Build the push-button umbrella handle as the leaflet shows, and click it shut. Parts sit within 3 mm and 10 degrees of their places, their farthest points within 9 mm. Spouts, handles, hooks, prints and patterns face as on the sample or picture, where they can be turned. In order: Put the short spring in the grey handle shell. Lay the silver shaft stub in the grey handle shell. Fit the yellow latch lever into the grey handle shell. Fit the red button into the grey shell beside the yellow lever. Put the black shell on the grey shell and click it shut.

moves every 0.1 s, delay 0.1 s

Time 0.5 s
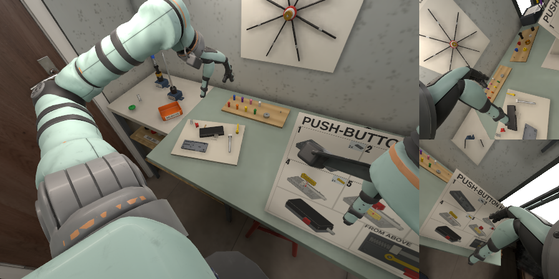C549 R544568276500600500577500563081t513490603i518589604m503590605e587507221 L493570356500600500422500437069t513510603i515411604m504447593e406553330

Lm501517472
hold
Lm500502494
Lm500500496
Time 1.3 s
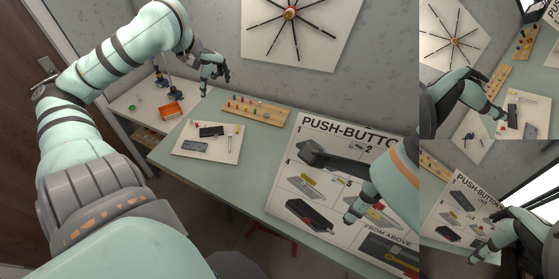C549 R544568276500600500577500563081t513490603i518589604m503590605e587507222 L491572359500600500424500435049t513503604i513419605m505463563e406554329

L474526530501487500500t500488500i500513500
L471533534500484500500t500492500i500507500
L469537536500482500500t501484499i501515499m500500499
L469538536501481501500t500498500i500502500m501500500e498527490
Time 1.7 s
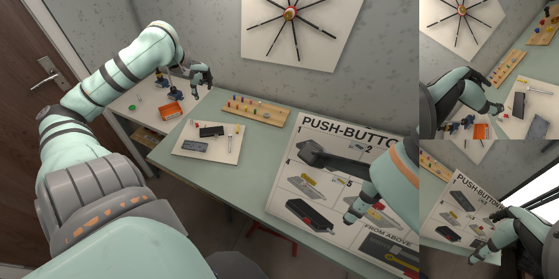C549 R544568276500600500577500563081t513490603i518589604m503590605e587507221 L477587375501600499443500418027t513488605i513434605m505463562e402567323

L469539536501481501500i500501500e502527492
L470539536501481501500t499502500i499497500
L472539532501481501500i499499500
L476539527501480500500
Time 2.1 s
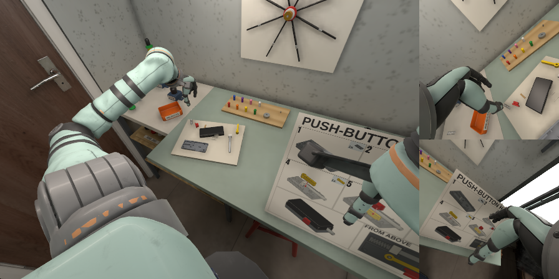C549 R544568276500600500577500563081t513490603i518589604m503590605e587507221 L464606391500600499468499405025t513487604i513435605m506463562e403577320

L484538519502480500500
L492537509502481501500
L497533503501484501500
L499527500501487500500
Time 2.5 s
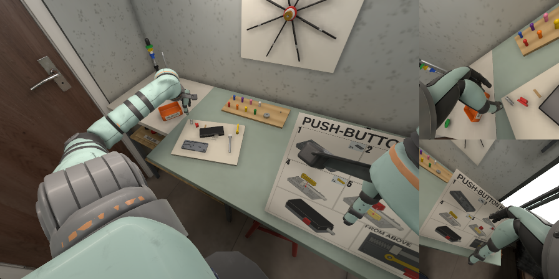C549 R544568276500600500577500563081t513490603i518589604m503590605e587507221 L459623397500600500496500400025t512487604i513435605m506463562e407586319

L500519499501490500500
L500511499500493500500
L500505498
L500501498501499500500
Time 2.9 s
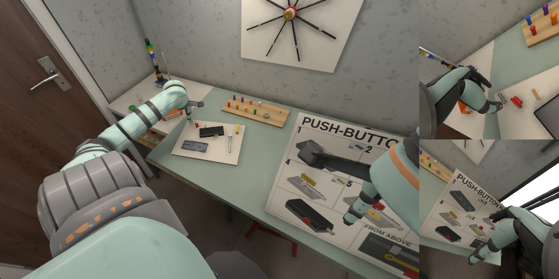C549 R544568276500600500577500563081t513490603i518589604m503590605e587507221 L459630397500600500507500400025t512487604i513435605m506463562e410590319

hold
L500498499500500500500
hold
hold
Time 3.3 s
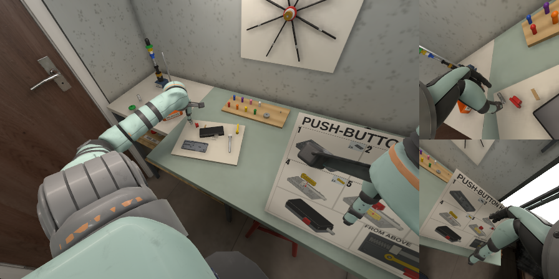C549 R544568276500600500577500563081t513490603i518589604m503590605e587507222 L459630397500600500507500400025t512487604i513435605m506463562e410590319

hold
L500497498
L499496498
L499496498
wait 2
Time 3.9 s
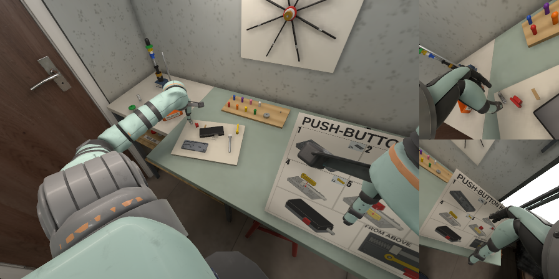C549 R544568276500600500577500563081t513490603i518589604m503590605e587507221 L459629397500600500507500400025t512487604i513435605m506463562e409590319

L500502498500499500500t500499500i500501500
L500505498t500496500i500504500
L500507498500499500500t500499500i500501500
L500509497
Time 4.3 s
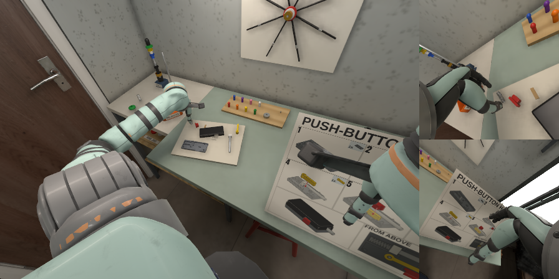C549 R544568276500600500577500563081t513490603i518589604m503590605e587507221 L459631397500600500508500400024t512486604i513436605m506463562e410590318

L500508498500499500500
L500506499t500498500i500503500
L500503499t500495500i500505500
hold
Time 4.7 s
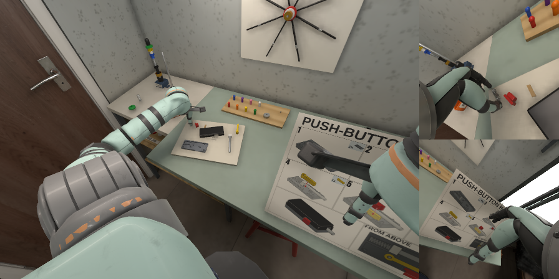C549 R544568276500600500577500563081t513490603i518589604m503590605e587507221 L459635396500600500509500400022t512484604i513438605m506463562e411592318

L500499498t500496500i500505500
Lt500496500i500505500m499500500
Lt500496500i500505500
L500498499t500501500i500501500
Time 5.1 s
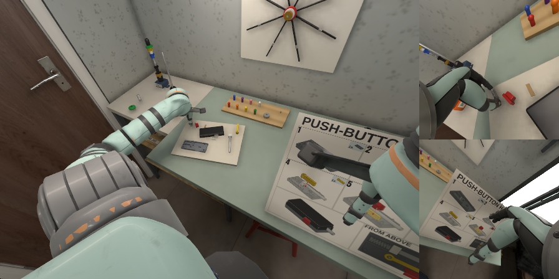C549 R544568276500600500577500563081t513490603i518589604m503590605e587507221 L459636396500600500509500400014t513480605i512443606m505463562e411593318

Lt501496499i501505499m500500499
Lt501490497i502510497m500500497
Lt501486496i502513496
L500495499t501487497m500500497
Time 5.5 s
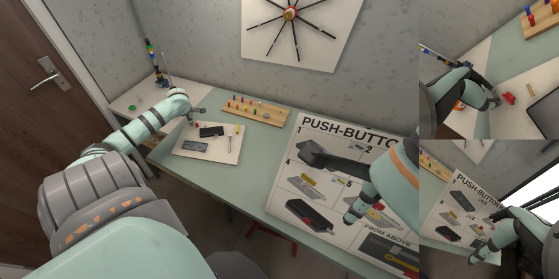C549 R544568276500600500577500563081t513490603i518589604m503590605e587507221 L459636396500600500509500400012t513479604i513445605m505463560e411593318

L500492499t501487497i501513496m500500497
L500488499
L500485498m500500497
L500486496500504500500
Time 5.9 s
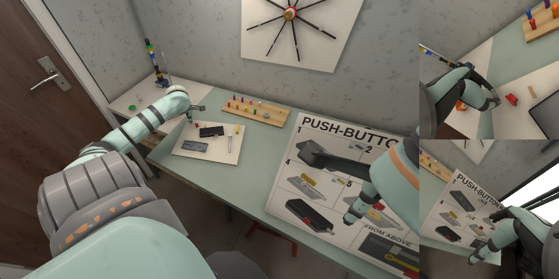C549 R544568276500600500577500563081t513490603i518589604m503590605e587507221 L459632396500600500509500400012t513478604i513445605m505463557e410591318

L499488494500510500500
L499492489500518500500m500500498
L499496485500526500500
L499497481500535500500e480490485
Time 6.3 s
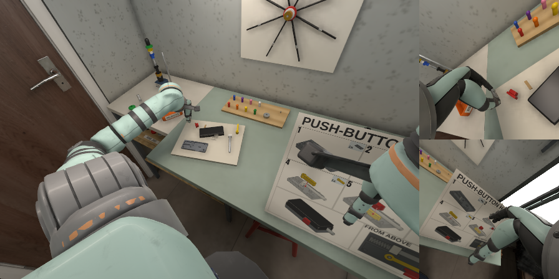C549 R544568276500600500577500563081t513490603i518589604m503590605e587507221 L459629393500600500488500401012t513478604i513445605m505463555e406588316

L499497477500541500500m500499498
R500498499 L499498475500543499500
L499499476500544499500e489489493
L498500476499545500500e496496497
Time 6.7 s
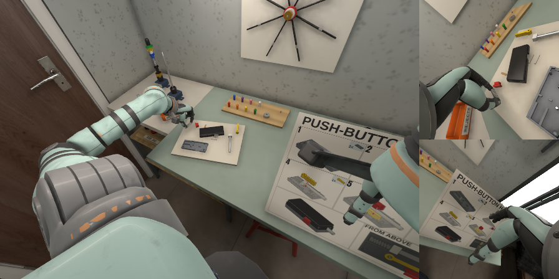C549 R544568276500600500577500563081t513490603i518589604m503590605e587507221 L459629382499600501426500432013t513478604i513445605m505462553e396581310

L498500476499545500500e501500501
L500500476499544499500
L500500476499543499500
L499500478500538500500
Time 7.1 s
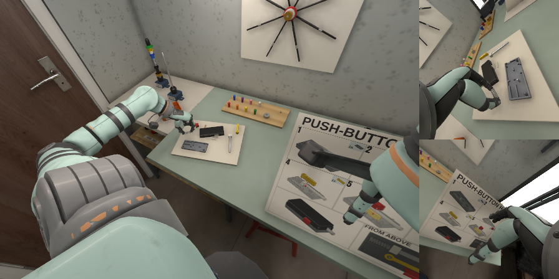C549 R544568277500600500577500563081t513490603i518589604m503590605e587507222 L459630372500600500400500493013t513478604i513445605m505462553e397581311

L499500482500531500500
L500501487499522500500
L500501492499513500500
L500500496499506500500
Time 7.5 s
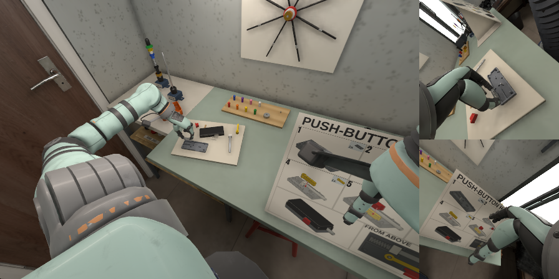C549 R544568277500600500577500563081t513490603i518589604m503590605e587507221 L458631367500600501404500528013t513478604i513445605m505462553e399580314

hold
L499498498500500501500
hold
L500498499
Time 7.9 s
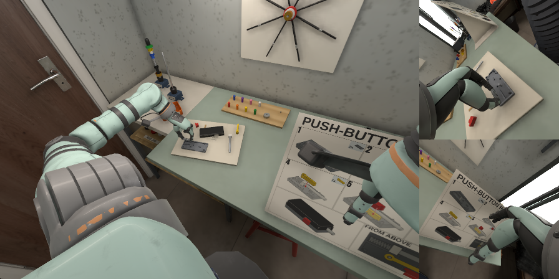C549 R544568276500600500577500563081t513490603i518589604m503590605e587507221 L458631366500600500404500529013t513478604i513445605m505462553e399580314

hold
L500500498
L500502498500501500500
L500503498
L500503498
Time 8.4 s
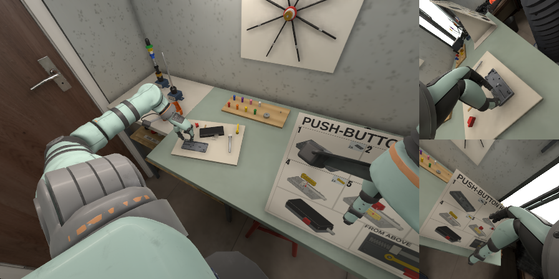C549 R544568277500600500577500563081t513490603i518589604m503590605e587507221 L458632366500600500405500530013t513478604i513445605m505462553e400581314

L500503499
L500502499
hold
hold
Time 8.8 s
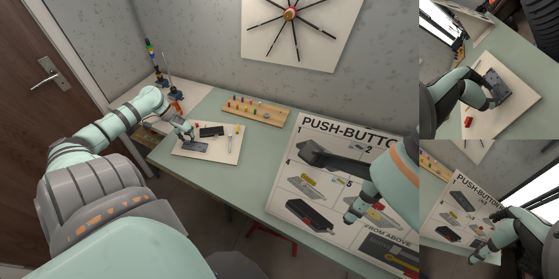C549 R544568277500600500577500563081t513490603i518589604m503590605e587507221 L458634366500600500405500530013t513478604i513445605m505462553e400582314

hold
L499499499t500493499i501507499
Lt500499500i500501500
Lt500501500i500499500
Lt500502500i500499500
L500497498t500502500i500498500
L500495498t500503500i500497500
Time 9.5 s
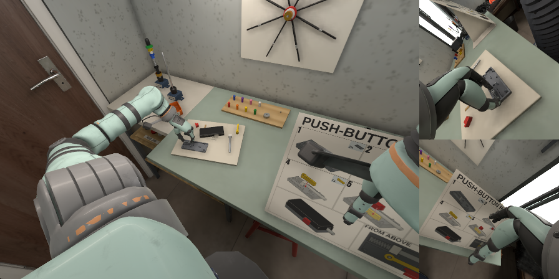C549 R544568277500600500577500563081t513490603i518589604m503590605e587507221 L458634366500600500405500530016t513481604i512443605m505462553e400582314

L500492499
L500491499i500497500m500501504
L500493499m500500505
L500495499m500500505
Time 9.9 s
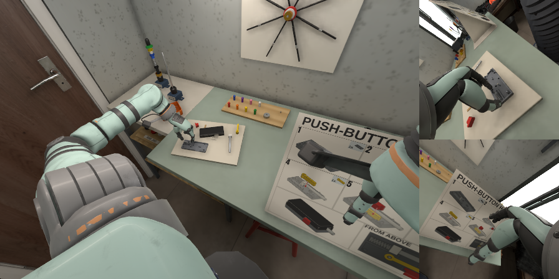C549 R544568277500600500577500563081t513490603i518589604m503590605e587507221 L458632366500600500405500530019t512483604i512440605m505462553e399580314

Li500499500m500500505
hold
Lm500501503
Lm500500502
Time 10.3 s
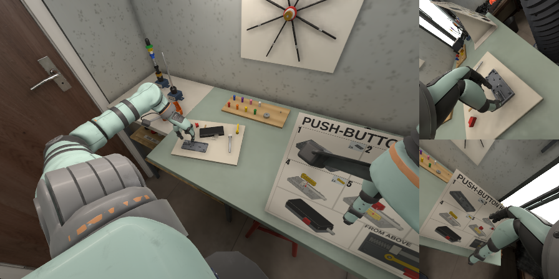C549 R544568277500600500577500563081t513490603i518589604m503590605e587507221 L458631366500600500405500530020t512483604i512438605m505463560e399580315

hold
Lm500500501
Lm500500501
hold
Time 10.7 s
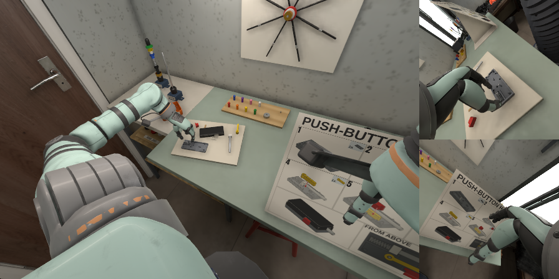C549 R544568277500600500577500563081t513490603i518589604m503590605e587507221 L458631366500600500405500530020t512483604i512438605m505463561e399580315

hold
hold
hold
hold
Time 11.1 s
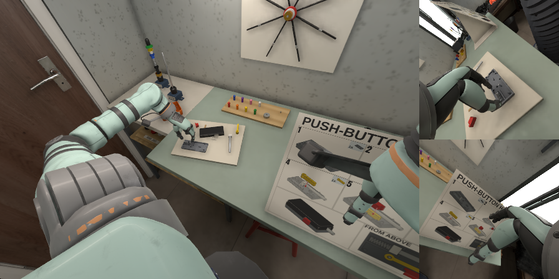C549 R544568277500600500577500563081t513490603i518589604m503590605e587507221 L458631366500600500405500530020t512483604i512438605m505463562e399580315

hold
hold
hold
hold
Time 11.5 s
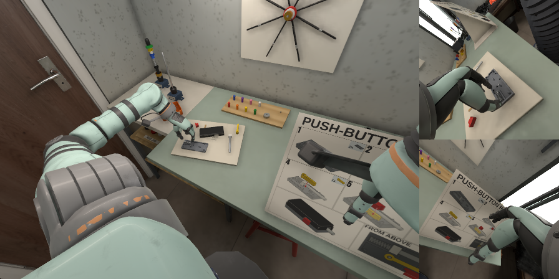C549 R544568277500600500577500563081t513490603i518589604m503590605e587507221 L458631366500600500405500530020t512483604i512438605m505463562e399580315

hold
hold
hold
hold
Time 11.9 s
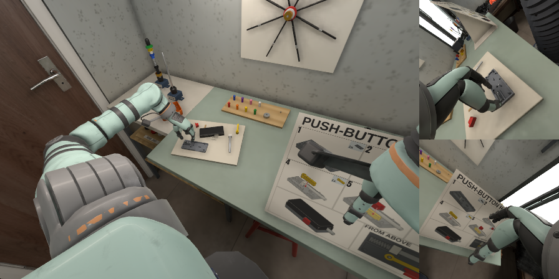C549 R544568277500600500577500563081t513490603i518589604m503590605e587507221 L458631366500600500405500530020t512483604i512438605m505463562e399580315

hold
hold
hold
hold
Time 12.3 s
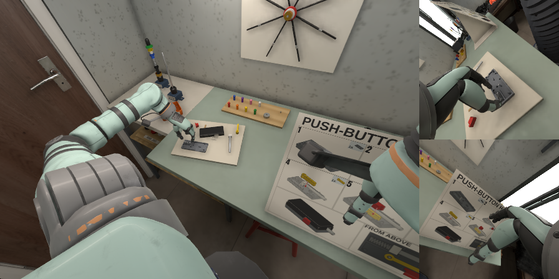C549 R544568277500600500577500563081t513490603i518589604m503590605e587507221 L458631366500600500405500530020t512483604i512438605m505463562e399580315

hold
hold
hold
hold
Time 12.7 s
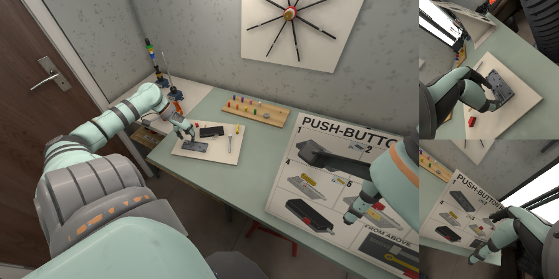C549 R544568277500600500577500563081t513490603i518589604m503590605e587507221 L458631366500600500405500530020t512483604i512438605m505463562e399580315

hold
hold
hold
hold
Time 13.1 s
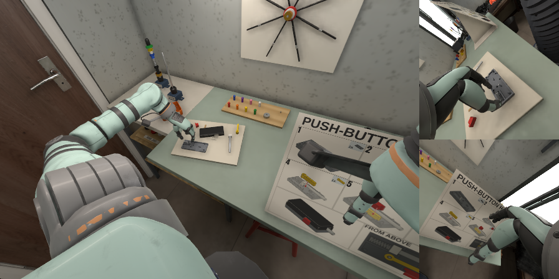C549 R544568277500600500577500563081t513490603i518589604m503590605e587507221 L458631366500600500405500530020t512483604i512438605m505463562e399580315

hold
Lt500502500i500498500
Lt500508501i500490501
Lt500518501i500481500
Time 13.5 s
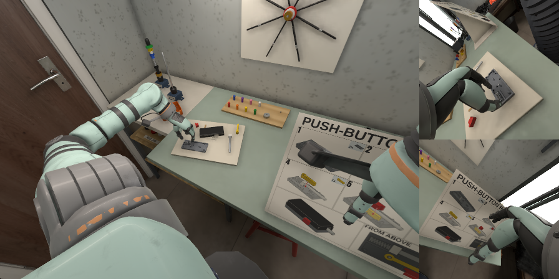C549 R544568277500600500577500563081t513490603i518589604m503590605e587507221 L458631366500600500405500530022t512484604i512437606m505463562e399580315

Lt500523499i500477498
Lt501520498i501483498
hold
Lt500506499
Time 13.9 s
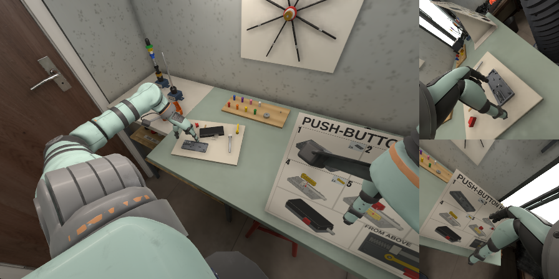C549 R544568277500600500577500563081t513490603i518589604m503590605e587507221 L458631366500600500405500530057t513507604i513413604m505463562e399580315

Li500499500
hold
Lt500497501i500506501
L501497498500503500500t500492501i500511497
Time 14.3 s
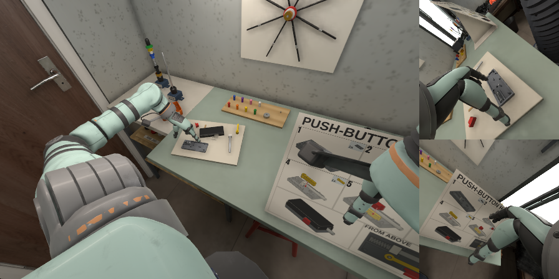C549 R544568277500600500577500563081t513490603i518589604m503590605e587507221 L458631366500600500405500530061t513511603i513411604m505463562e399580315

L503496497500508500500t500489498i500512494
L508496496501515500500t500488492i500510489
L512496495501524500500t500489487i500509488
L516497494500533500500t500490488i500510492
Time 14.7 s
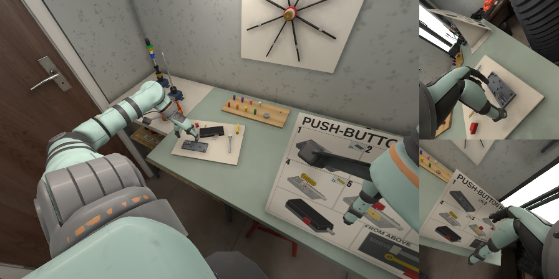C549 R544568277500600500577500563081t513490603i518589604m503590605e587507222 L461630365500600501411499546040t513497600i513427597m505463562e403579320

L519497493500539500500t501489493i501510496
L520497492500542500500t501490497i501508499
L520497491500543500500
L520497491500543500500e535501523
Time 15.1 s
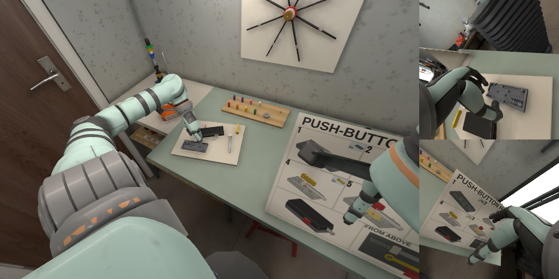C549 R544568277500600500577500563081t513490603i518589604m503590605e587507221 L469630362500600501454499589022t514485591i514439591m505463562e416577331

L520498492500543500500t500499500e536502521
L521498492500543500500e535496520
L521498492500543500500t500499500e533488520
L520498491500543500500i500503499e532483518
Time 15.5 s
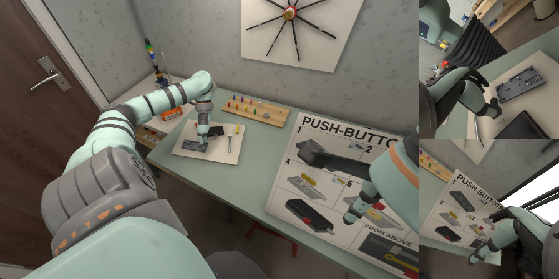C549 R544568276500600500577500563081t513490603i518589604m503590605e587507221 L478630359500600500520500598019t514483591i514440591m505463562e430574340

L520499491500543501500i500501500e531484515
L520499491501543500500t500499500e531486513
L520500491500543500500i500499501e529488510
L520500492500543500500e528489508
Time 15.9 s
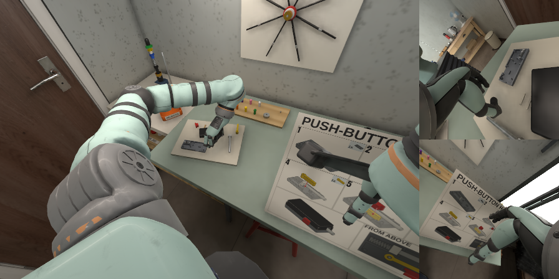C549 R544568276500600500577500563081t513490603i518589604m503590605e586507221 L487630356500600501577499564017t514481591i514441591m505463562e443567346

L519500492500542500500i500499500e525491506
L517500492500537500500e521492505
L515500493500531500500e516495503
L510500495500522500500e510501501
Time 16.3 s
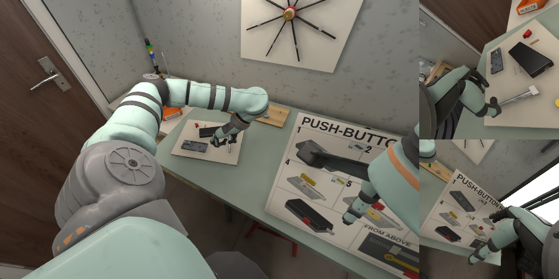C549 R544568276500600500577500563081t513490603i518589604m503590605e586507222 L496631353500600500600500508017t514481591i514440592m505463562e452564348

L506500497500513500500
L503500498500506500500
hold
hold
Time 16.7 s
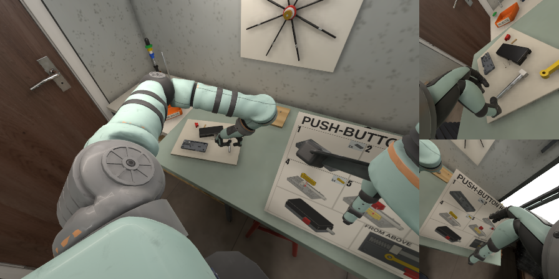C549 R543568276500600500577500563081t513490603i518589604m503590605e586507222 L498631352500600500600500490017t514481591i514440591m505463562e453564348

hold
hold
hold
hold
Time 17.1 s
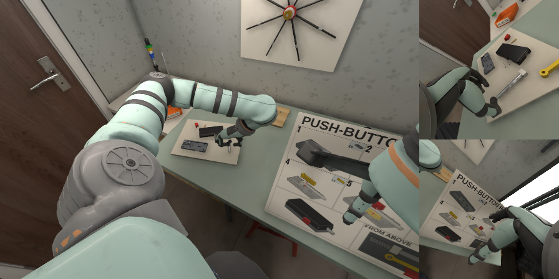C549 R543568276500600500577500563081t513490603i518589604m503590605e586507221 L498631352500600500600500490017t514481591i514440591m505463562e453564348

hold
hold
hold
hold
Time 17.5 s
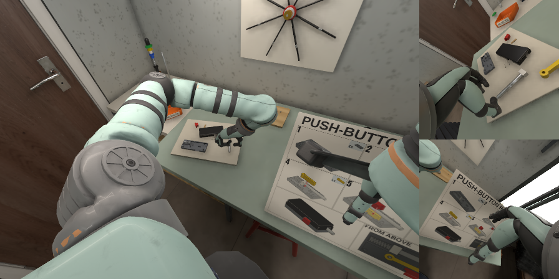C549 R543568276500600500577500563081t513490603i518589604m503590605e586507221 L498631352500600500600500491017t514481591i514440591m505463562e453564348

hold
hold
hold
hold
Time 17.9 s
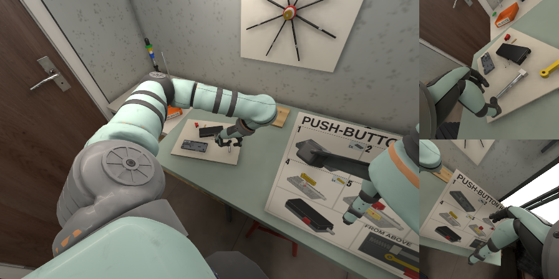C549 R543568276500600500577500563081t513490603i518589604m503590605e586507221 L498631352500600500600500491017t514481591i514440591m505463562e453564348

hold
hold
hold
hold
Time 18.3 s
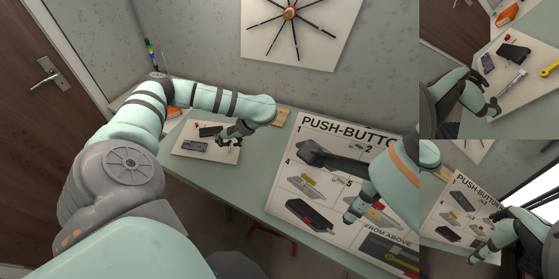C549 R543568276500600500577500563081t513490603i518589604m503590605e586507221 L498631352500600500600500491017t514481591i514440591m505463562e453564348

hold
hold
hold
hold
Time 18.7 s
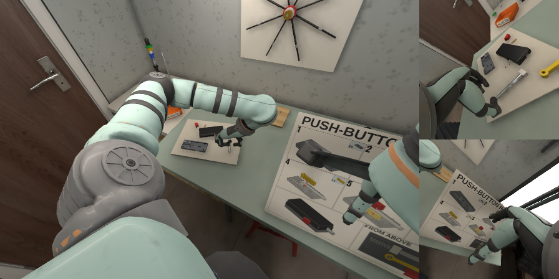C549 R543568276500600500577500563081t513490603i518589604m503590605e586507221 L498631352500600500600500491017t514481591i514440591m505463562e453564348

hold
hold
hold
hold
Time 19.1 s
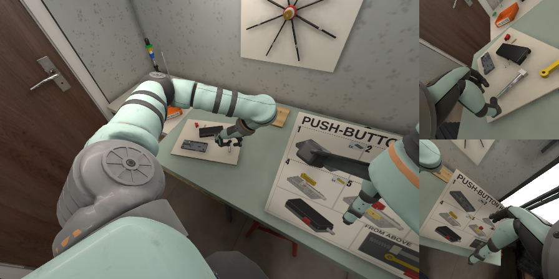C549 R543568276500600500577500563081t513490603i518589604m503590605e586507221 L498631352500600500600500491017t514481591i514440591m505463562e453564348

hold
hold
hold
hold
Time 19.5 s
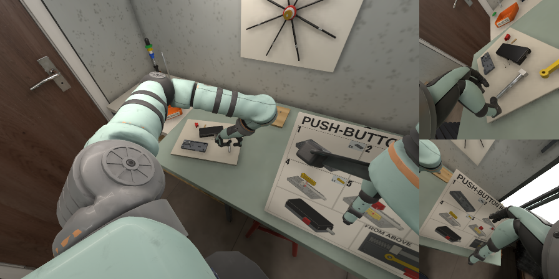C549 R543568276500600500577500563081t513490603i518589604m503590605e586507221 L498631352500600500600500491017t514481591i514440591m505463562e453564348

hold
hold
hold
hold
